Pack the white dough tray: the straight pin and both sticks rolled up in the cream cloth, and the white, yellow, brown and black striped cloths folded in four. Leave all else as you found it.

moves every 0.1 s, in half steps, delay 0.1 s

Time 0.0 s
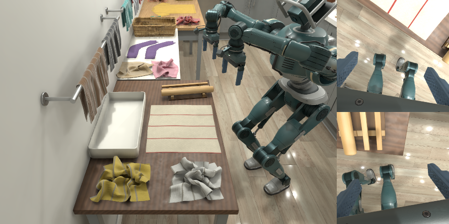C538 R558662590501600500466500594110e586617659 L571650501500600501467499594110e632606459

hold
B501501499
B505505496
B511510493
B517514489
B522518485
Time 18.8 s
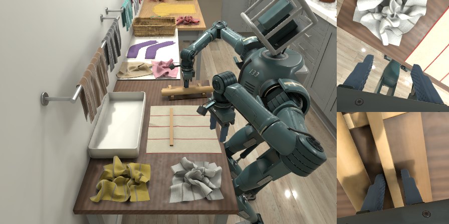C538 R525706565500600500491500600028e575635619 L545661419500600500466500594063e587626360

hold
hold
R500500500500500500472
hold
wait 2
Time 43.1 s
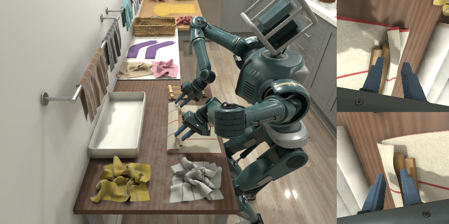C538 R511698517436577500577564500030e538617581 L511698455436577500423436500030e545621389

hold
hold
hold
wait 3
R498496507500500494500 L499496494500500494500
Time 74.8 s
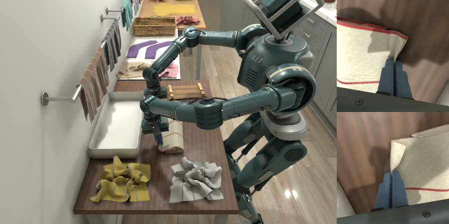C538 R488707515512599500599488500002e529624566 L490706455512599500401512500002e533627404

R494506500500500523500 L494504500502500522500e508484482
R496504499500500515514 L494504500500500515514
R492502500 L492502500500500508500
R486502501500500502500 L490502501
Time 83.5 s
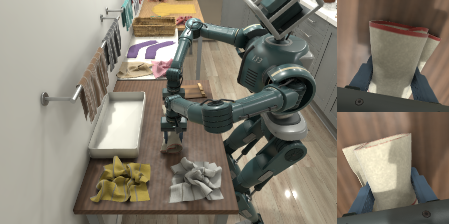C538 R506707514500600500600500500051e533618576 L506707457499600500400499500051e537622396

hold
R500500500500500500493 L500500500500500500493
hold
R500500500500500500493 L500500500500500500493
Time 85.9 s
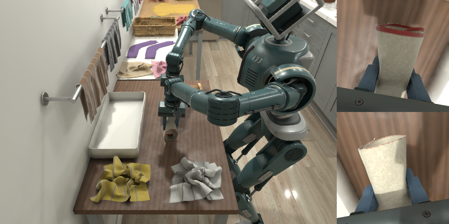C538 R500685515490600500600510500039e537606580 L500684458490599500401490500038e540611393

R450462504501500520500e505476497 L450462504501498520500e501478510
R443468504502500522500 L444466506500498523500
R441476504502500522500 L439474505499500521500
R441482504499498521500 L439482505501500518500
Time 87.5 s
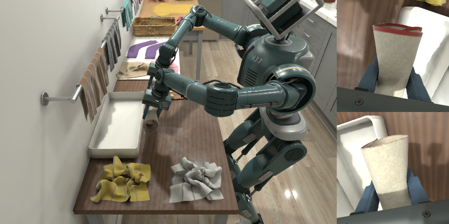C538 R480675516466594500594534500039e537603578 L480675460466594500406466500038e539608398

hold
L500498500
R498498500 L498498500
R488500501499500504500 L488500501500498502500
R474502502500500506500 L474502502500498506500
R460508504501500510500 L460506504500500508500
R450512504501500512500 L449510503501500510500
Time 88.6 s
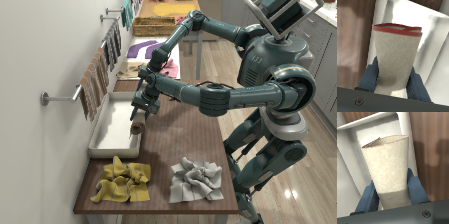C538 R463680517454589500589546500039e534608574 L463680461454589500411454500038e534613404

R453532503501500512500 L452530500501500512500
R455538503501500512500 L457536501501500510500
R459538502501500510500 L461538500499498511500
R459540502501500510500 L461538500499498511500
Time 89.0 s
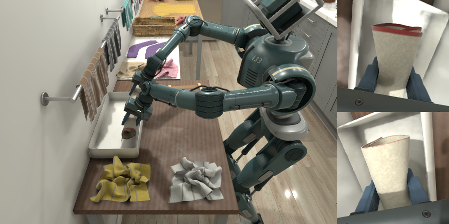C538 R453688517447585500585553500039e531614569 L453688461447585500415447500038e532619409

R459540502501500512500 L461538500501500510500
R459540502499500513500 L459538500501500510500
R455534503499500513500 L456534499501500512500
R452530504500500515500 L452528500500500515500
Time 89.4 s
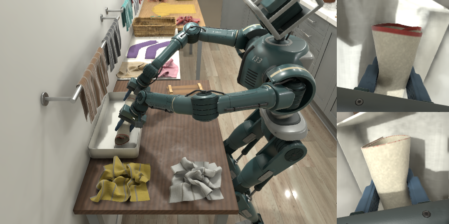C538 R444696518441580500580559500039e529622564 L444696461440580500420440500038e530627414

R449524503501500514500 L450524496500500515500
R445520502501500514500 L446520497499500513500
R441516503501500512500 L444514498501500510500
R443512504501500510500 L446512499501500510500
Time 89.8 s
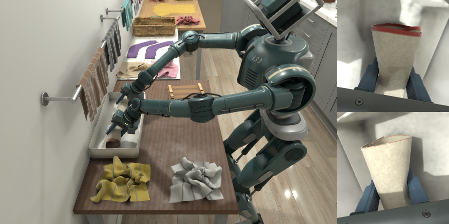C538 R433701517434575500575566500039e528631556 L432701461433575500425433500038e529634423

R455508503500500508500 L456508499
R470504503501500506500 L470502497499500504500
R484500504501500504500 L485498498
L495498497
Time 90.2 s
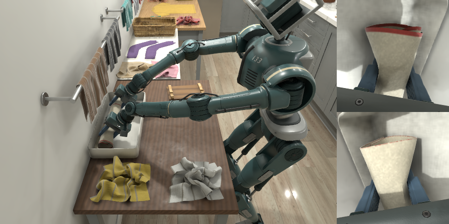C538 R426702517431572500572569500039e528637549 L426702461431572500428431500038e529639431

hold
R499498504
hold
hold
R507490504501500496500 L510490498499500496500
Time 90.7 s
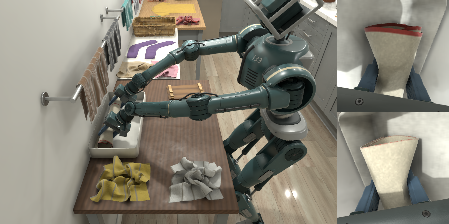C538 R426702517430572500572570500039e528637549 L425702461430572500428430500038e529639431

R517480504501500489500 L518480498499500490500
R530468503500500484500 L530470497499498482500
R540466502500500477500 L540466496500498475500
R546466503501500473500 L547466497501500471500
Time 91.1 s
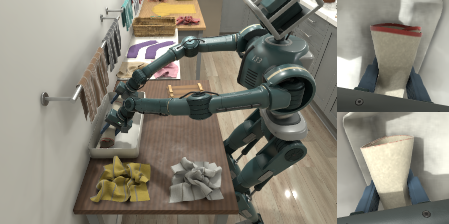C538 R431697517439579500579561500039e527631554 L431697461439579499421439499038e528633426

R550468504500500469500 L551468497500500469500
R550474504500500469500 L551474497500498469500
R549482504500500469500 L551480497500498467500
R546490503500500469500 L548490496500500467500
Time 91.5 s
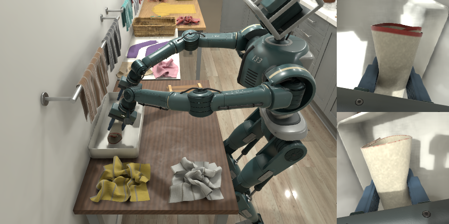C538 R443692517461592500592539500039e527626556 L443692461461592500408461499038e528628423

R546496503500500467500 L547494497500500467500
R544498503500500467500 L545498497500498467500
R542500504500500469500 L543498497500498469500
R534502504502500475500 L534500498500500475500
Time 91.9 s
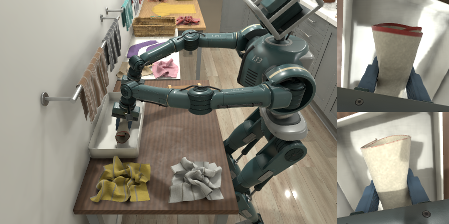C538 R451692517480598500598520500039e527626554 L451692461480598500402480500038e528628426

R523500502500500484500 L524500498499500482500
R513498503500500492500
L506498499
hold
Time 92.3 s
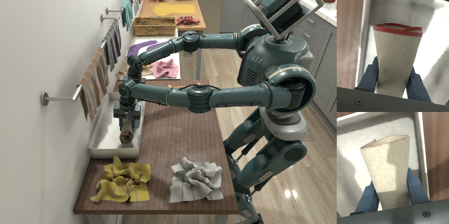C538 R454692517487599500599513500039e527626552 L454692461487599500401487500038e528628428

hold
hold
hold
hold
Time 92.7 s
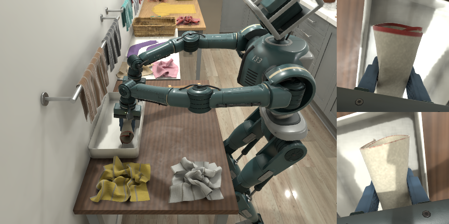C538 R454692517487599500599513500039e527626552 L454692461487599500401487500038e528628428

hold
hold
hold
R499506502 L498504499
R493514504500500502500 L493514498500498502500
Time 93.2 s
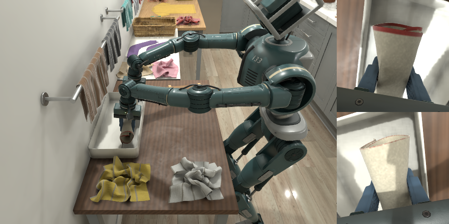C538 R454692517487599500599513500039e527627552 L454692461487599500401487500038e528629429

R484522504501500506500 L485520498500498506500
R476524504501500512500 L477522498501500510500
R470522503500500516500 L470520497500500515500
R468520504501500518500 L468520498499500519500
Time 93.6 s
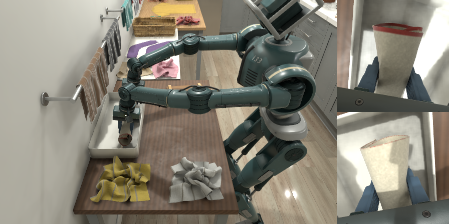C538 R450697517481598500598519500039e527630550 L450697461482598500402482500038e528632431

R468522502501500520500 L468520496499500521500
R468522502501500520500 L468522496501500520500
R466518502502500522500 L466518496501500520500
R464512505500500525500 L465512499500500523500
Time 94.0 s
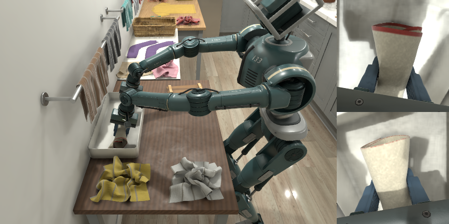C538 R443702517468595500595532500039e527633549 L443702461468595500405468500038e528635431

R462508503500500525500 L462506497500500525500
R460506504500500525500 L460504498500500525500
R459502502500500525500 L460502496500500523500
R458500504502500524500 L458500498500500523500
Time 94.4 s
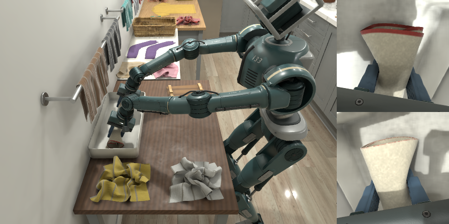C538 R435704517452588500588548500039e528636548 L435704461452588500412452500038e528637432

R458498504502500524500 L458496498500500523500
R460496504502500522500 L460494498500500523500
R468496504501500518500 L468494498498500517500
R476496504501500512500 L479496497499500511500
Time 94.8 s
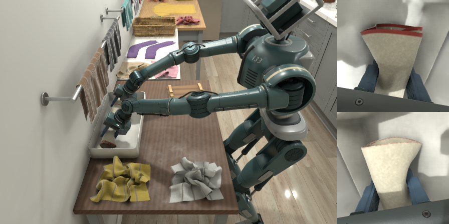C538 R427703517439579500579561500039e528639544 L427703461439579500421439500038e529641438

L489496497500500506500
R497498503501500504500
hold
hold
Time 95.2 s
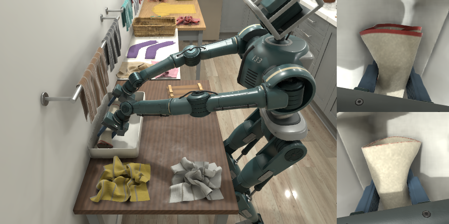C538 R425703517435576500576565500039e528640543 L425703461436577500423436500038e529642439

hold
R499498502500500500511 L501496496500500500512
R497496505 L500494498
R499496502
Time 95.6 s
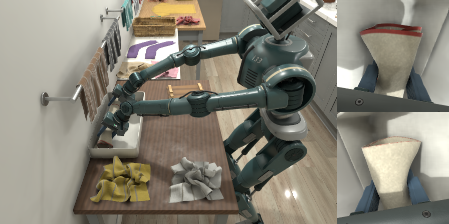C538 R425703518435576500576565500046e528640542 L424702461435576500424435500045e529641438

R502502500500500500507 L501500504500502498507
R504500499 L504498501
R508502498501500498507 L506500500500500498506
R508500500 L506498500
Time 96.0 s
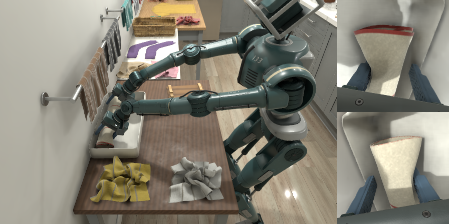C538 R425701518435576500576565500060e528638544 L425701461436577500423436500060e529640437

R508502500500498498506 L508498500501500498507
R508500500500498498500 L508496500
R510498499501500498512 L508496500500500500511
R508498500 L506496499
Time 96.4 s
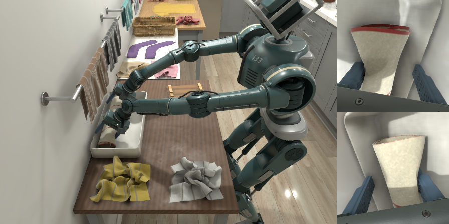C538 R427700518436577500577564500073e528636547 L427700461436577500423436500073e528638433

R506500500500500498500 L504498499500500498500
L504498499
R504498499 L504496501
R508486498500500498500 L506486500500500498500
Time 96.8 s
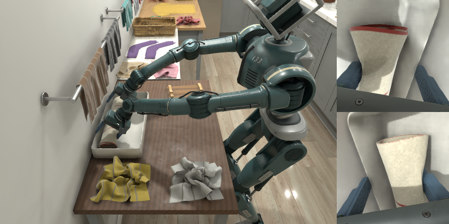C538 R428700518437577500577563500076e527635549 L428700461437578500422437500076e528637431

R512470499501500496500 L513472501499500496500e498468482
R523454500500500494500 L523456500501500496500
R532448498500500492497 L531448498500498494496
R537446501500500492500e505440538 L537446499500500492500
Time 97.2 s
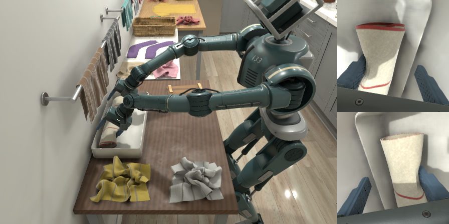C538 R431693518439580500580561500075e527627555 L431693461439579500421439500076e528628424

R541448500499500490495 L542448502501500489496
R546450501499500490500 L546452501501500487500
R547454498499500488495 L546454501499500488495
R549456498499500488500 L549456500499500488500
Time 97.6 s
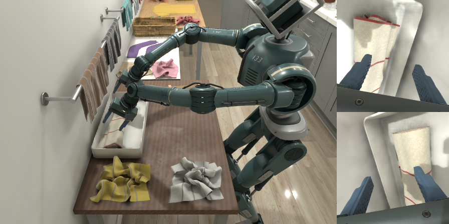C538 R441682518445584500584555500064e529615563 L440682461445584500416445500064e530619416

R553460497499500488496 L553460499501500487495
R558464500501500487500 L556466500501500487500
R560470499501500487496 L558472502501500487496
R562476499501500487500 L562476501501500487500
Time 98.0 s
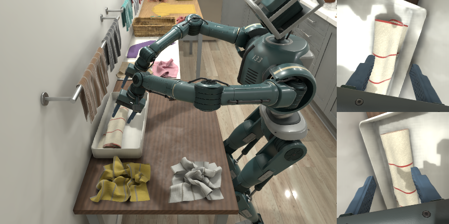C538 R453674518453588500588547500055e532608569 L452674461453588500412453500055e533612409

R564480500499500486497 L564480500500498485497
R566482500499500486500e518472524 L566482502500498485500
R564486500499500486500 L564486500499500488500e515476480
R551492499501500489500 L551492499499500490500
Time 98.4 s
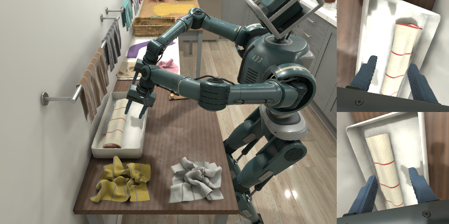C538 R466670518461592500592539500052e536602575 L466669461461592500408461499051e536607404

R533496500500500494500 L533496500500500492500
R516500500501500496500 L515500500
hold
hold
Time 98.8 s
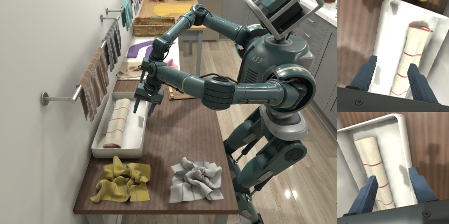C538 R473669518466594500594534500052e537601576 L472668461466594500406466500051e537606402

hold
R488510501500500500490 L490510501500500500491
R473520501499500502473 L475520500500500502474
R461534500 L463534499
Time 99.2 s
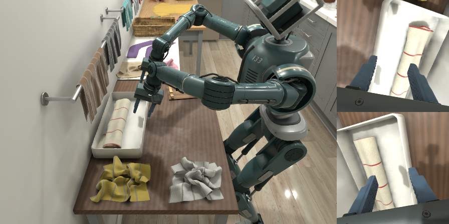C538 R471670518465594500594535500045e536603575 L471670461465594500406465500044e536607404

R457542501500500502468 L456542499500500502468
R457548501501500504500 L456548499499500504500
R459550500501500504478 L458552498499500504478
R465554501 L465554501
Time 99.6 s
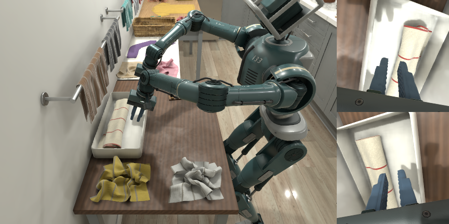C538 R461681518463593500593537500004e532610570 L461680461463593500407463500004e533614409

R469558502499500502500 L469556500501500504500
R475560500499500504500 L475560500
R480560501 L480560501
R479560499501500504500 L480560501499500504500
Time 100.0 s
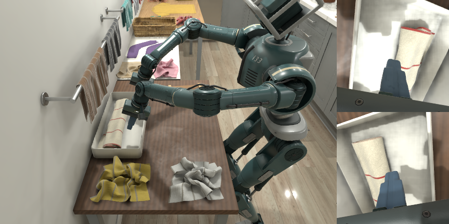C538 R456692518462592500592538500000e529618566 L456692461462593500407462499000e530622413

R477558500 L479558499
R482544501499500504500 L482544501499502504500
R486530501 L485528500
R488514501 L490512501500500502500
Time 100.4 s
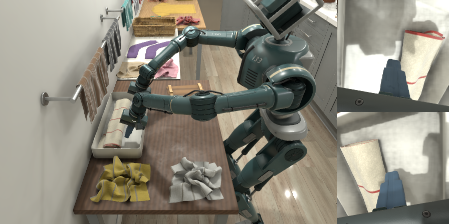C538 R452703518460592500592540500000e528625563 L451702461460591500409460500000e529628417

R489504499500500502500 L490504501
R487500499 L485500500500500502500
R486498501500500502500 L485500500
R484500500500500502500 L484500500500500502500
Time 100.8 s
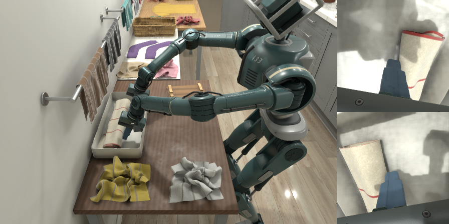C538 R449704518459591500591541500000e528627561 L449703461459591500409459500000e529630419

R484500500499500504500 L484500500501500504500
R484500500 L484500500
R484500500500500502500 L484500500499500502500
R484500500500500502500 L484500500499500502500
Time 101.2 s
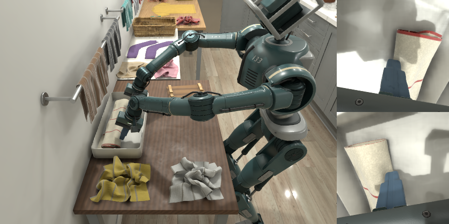C538 R445704518457590500590543500000e528629558 L445703461457590500410457500000e529631421

R484500500 L484500500
R484500500500500502500 L484500500501500504500
R484500500501500504500 L484500500
R488500501 L487500499
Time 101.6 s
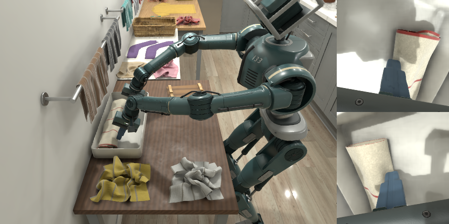C538 R442704518456590500590544500000e527631555 L442703461455589500411455500000e528633424

R492500500 L492500500
hold
hold
R498500500
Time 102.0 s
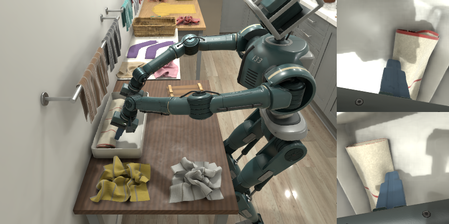C538 R441704518455589500589545500000e527631554 L440703461455589500411455500000e528633426

hold
hold
R498500500 L498500500
R496500501 L496500501499500502500
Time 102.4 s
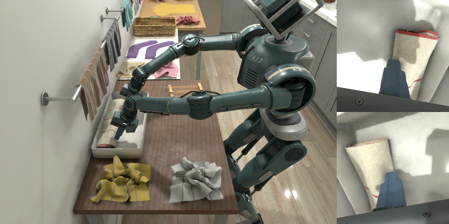C538 R440704518455589500589545500000e527631554 L440703461455589500411455500000e528633426

R494500500500500502500 L492500500
R492500500 L492500500500500502500
R490500501 L492500500
R492502500499500502500 L492500500500500502500
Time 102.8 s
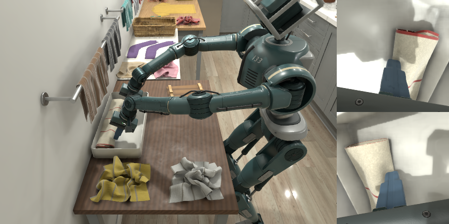C538 R439704518454589500589546500000e527632552 L439703461454589500411454500000e528634427

R494502500 L492500500
hold
R498500499 L498502500
hold
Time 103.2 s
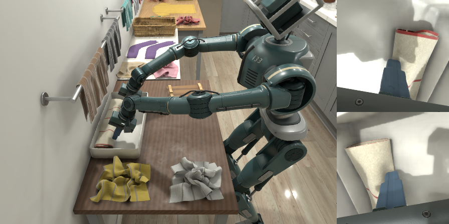C538 R438704518453588500588547500000e527633552 L438703461453588500412453500000e528635428

hold
hold
hold
R512484499500500498500 L512484499500500498500
R528464497501498496510 L528466497499500496510
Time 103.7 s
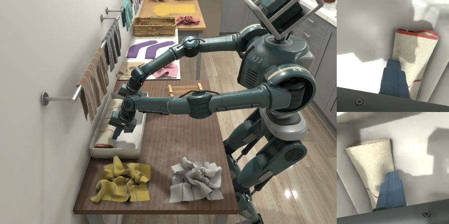C538 R439703518454589500589546500000e527632553 L439702461454589500411454500000e528633427

R548448496504492491509 L544448495498504492509
R566442494505486488511 L554444495497510488512
R576442491507480486500e512434548 L554444495495514487500
R582446490511476485508 L554446493493516487507
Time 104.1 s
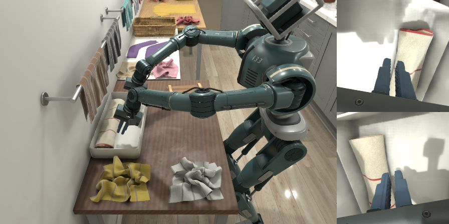C538 R452691516460592499591540510012e529619564 L449691460460591500409460507012e530623416

R586454489511472485500 L552452493493518487500e512456466
R588460488510470483504 L550460494493520487504
R587472486510470483500 L548472494492520485500
R586484482511470485500 L548484492492520485500
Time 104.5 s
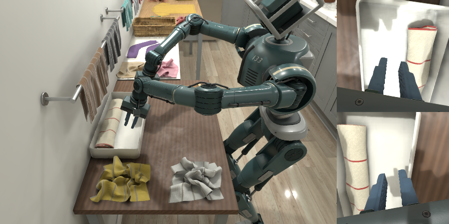C538 R470682514471596499590528532020e532609571 L460682459468595500408469522020e532615409

R583494479509468487500 L546492493495520487500
R580498474508466490504 L546498495496520491504
R577500468506464490500 L544500495498522490500
R576500466504466491500 L542502494498522490500
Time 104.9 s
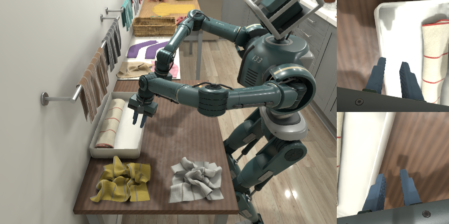C538 R487681509478598498581519555024e534606573 L470681457475597501410477537024e535614403

R577502462504466491500 L540502496496522491500
R574502459506466490504e498488482 L540502496496520491504
R573502453506466492500e495488472 L540502494495520489500
R570502451506464492500e494490468 L540502494497522488500
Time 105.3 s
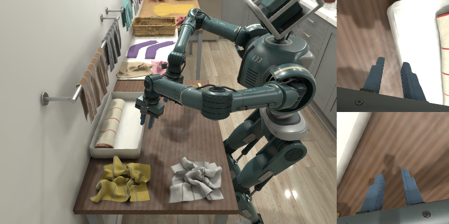C538 R503682500484599498566512574028e534604570 L478681456482598501416484551028e537613399

R570502449506464490500 L538502497498522490500
R566502450504466491504 L536502497496520491505
R563504449504466491500 L536502495496520491500
R560504450504466493500 L536504495496522491500
